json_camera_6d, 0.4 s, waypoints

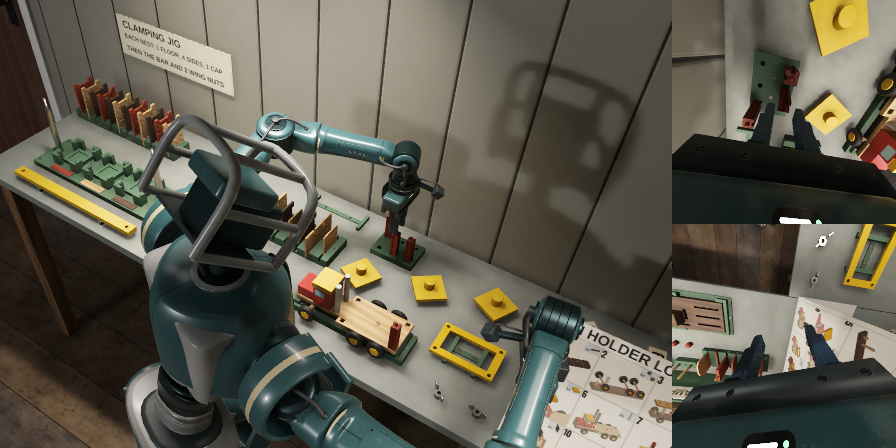R 321 294 1080, -3 72 69, 18 -67 72, 56. L 152 3 1565, -3 73 68, -53 56 -63, 26. Base. Camera 1983, 4 -73 -68
{"right": {"position": [0.321, 0.294, 1.080], "rotation": [-0.983, -0.148, 0.108, 0.180, -0.673, 0.717], "gripper": 0.056}, "left": {"position": [0.152, 0.003, 1.565], "rotation": [0.844, 0.385, -0.372, -0.535, 0.564, -0.630], "gripper": 0.026}, "base": [0.000, 0.000, 0.000]}

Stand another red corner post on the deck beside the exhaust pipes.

{"right": {"position": [0.321, 0.294, 1.080], "rotation": [-0.983, -0.148, 0.108, 0.180, -0.674, 0.717], "gripper": 0.056}, "left": {"position": [0.150, 0.030, 1.591], "rotation": [0.844, 0.385, -0.372, -0.535, 0.564, -0.630], "gripper": 0.026}, "base": [0.000, 0.000, 0.000]}
